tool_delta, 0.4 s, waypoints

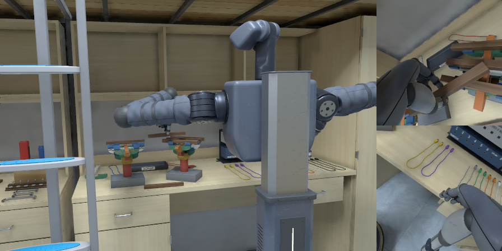R 545 321 1476, -17 96 -21, -40 12 91, 96, tips 15 -12 123, 21 106 124, 4 106 125, -13 107 122, -28 104 102. L -114 213 1573, -1 100 0, 38 1 -93, 6, tips 15 -32 125, 16 -62 126, 7 -44 68, -10 -41 60, -22 -40 54. Base. Camera 478, 0 11 99, 100 2 0

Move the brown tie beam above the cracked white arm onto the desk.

R500500500500500500500 L644546499500500488494t500495499i500505499m500500500r500500500l500500500 B500500500
